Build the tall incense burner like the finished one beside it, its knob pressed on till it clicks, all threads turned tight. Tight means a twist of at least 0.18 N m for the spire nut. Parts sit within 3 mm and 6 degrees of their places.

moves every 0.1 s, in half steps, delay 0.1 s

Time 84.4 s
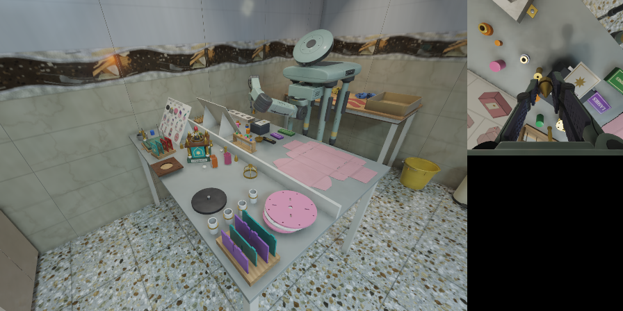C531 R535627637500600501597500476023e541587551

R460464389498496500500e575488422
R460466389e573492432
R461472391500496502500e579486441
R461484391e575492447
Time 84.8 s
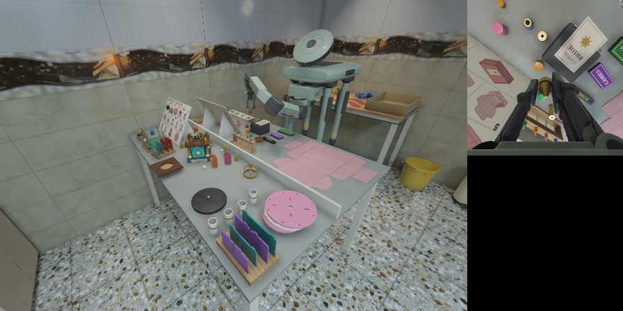C531 R526620613500600501598500478023e555588534

R460494387498496500500e578486454
R462506389e566500461
R460514387e562502466
R460518387500498502500e559500472
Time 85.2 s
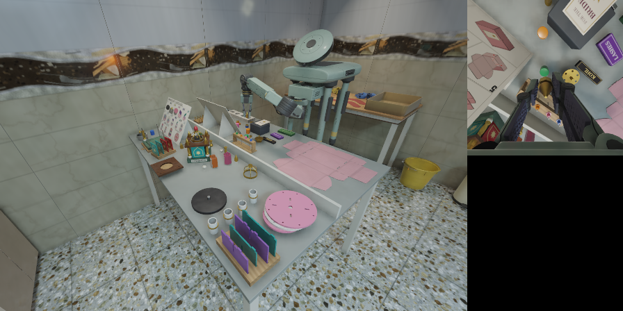C531 R517620589500600501598500480023e571586524

R462518389e545510476
R460518387498498501500e532520479
R459518384e532500489
R460518387498498501500e526492494
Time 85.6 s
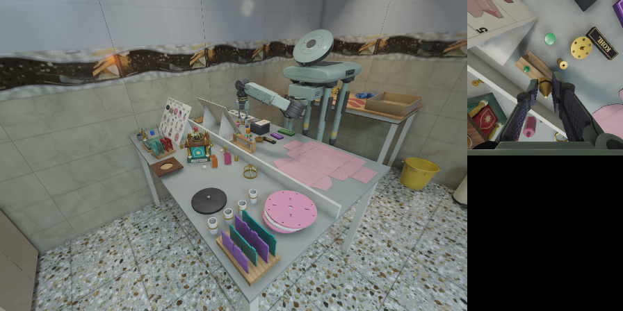C531 R510623568500600501598500481023e581589518

R462516389e514506493
R460518387500498502500
R458518388
R460518389498498500500
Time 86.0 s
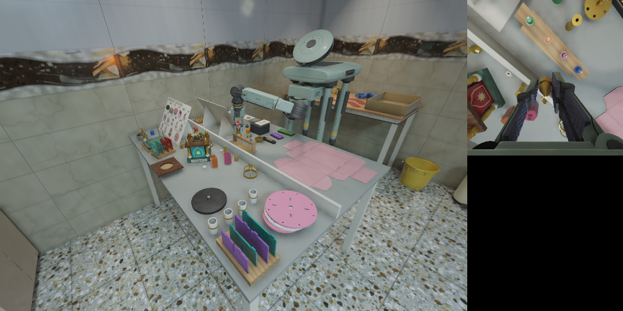C531 R501627540500600501599500483023e585590516

R458518388
R458520388498498501500
R459520391498496501500
R459520391
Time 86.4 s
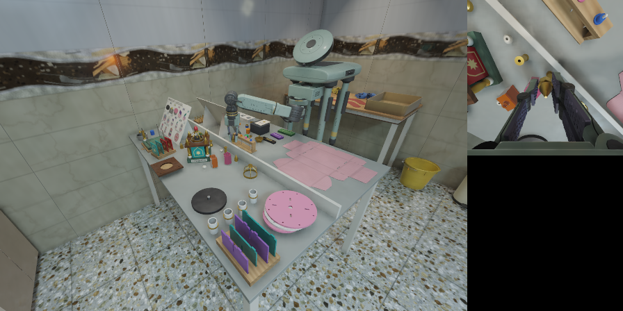C531 R492631515501600501599499484023e580594517

R460524395
R466542415
R474564438498498501500
R484586467
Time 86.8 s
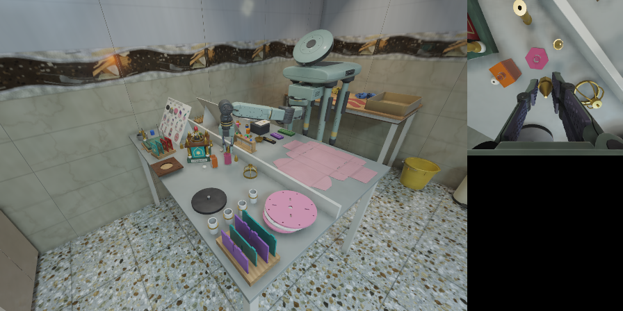C531 R485639495501600501599499486023e569597521

R491600487
R496592499
R498570501
R498542501
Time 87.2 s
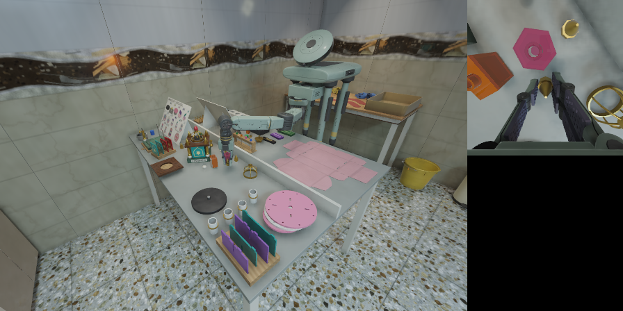C531 R483658492500600500599500486023e569607519

R500520500
hold
hold
hold
R500500502500500500515
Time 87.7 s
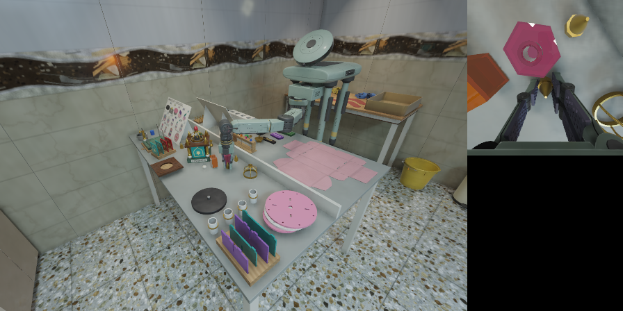C531 R483662492500600500599500486023e569610518

hold
hold
hold
hold
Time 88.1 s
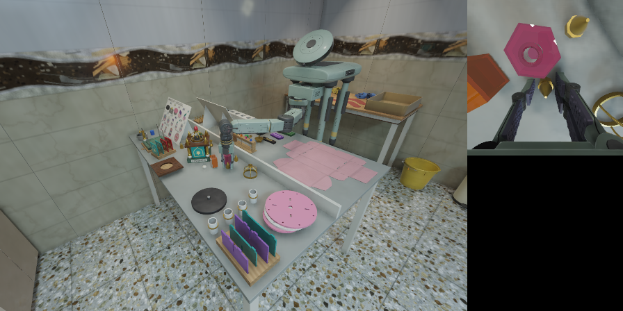C531 R483662492500600500599500486039e569610518

hold
R500472500
R500424500
R500386500
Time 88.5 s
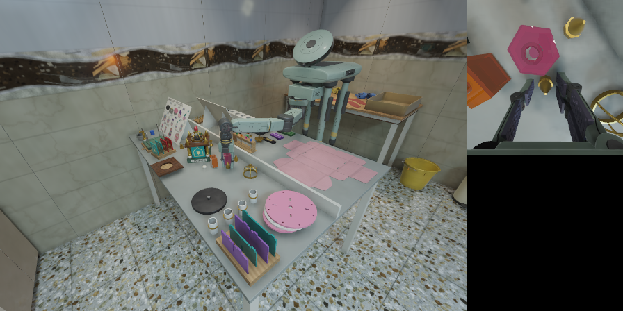C531 R483658492500600500599500486039e569609518

R500376500
R502388509
R507404522500496500500
R515430547500490500495
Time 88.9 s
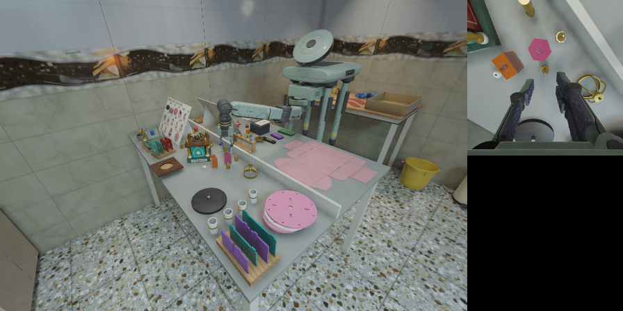C531 R484633493500600500599500487038e566596523

R524460576500484500500
R531488599500480498500
R534502610500476498500
R538506619502476500500
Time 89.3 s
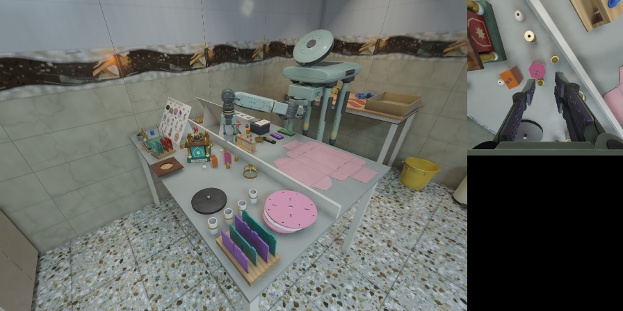C531 R488625507500600499600500497033e574591521

R539506617502476500500
R537506616502476499500
R537506616502476499500
R538506621502474499500
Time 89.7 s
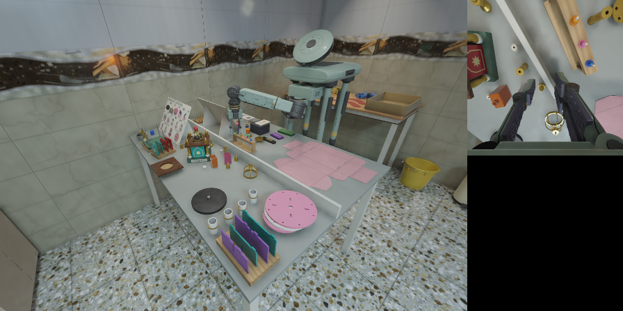C531 R497626536500600499599501517033e582589518

R536506618502474499500
R536506620504476499500
R536506618504476499500
R536506618502476499500
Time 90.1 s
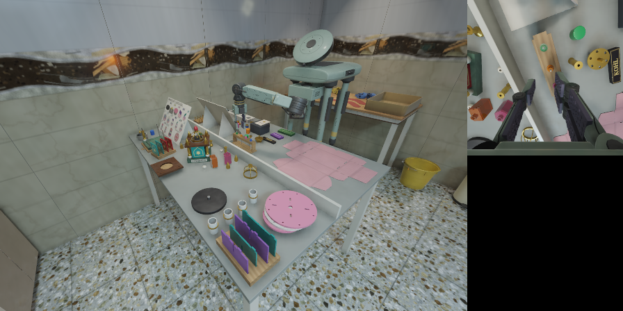C531 R505627561500600499594501535033e584584519

R536506618502476499500e469490515
R538506621502476500500e457504516
R537506616502476500500e448510520
R537506616502476499500e439506528
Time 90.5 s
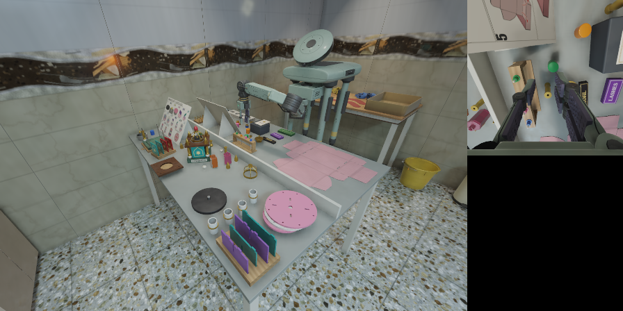C531 R513628583500600499587501549033e578581523

R535504616502476499500e433504535
R537506616502476499500e429502544
R536506618502476500500e425500553
R535506614502476500500e425500561
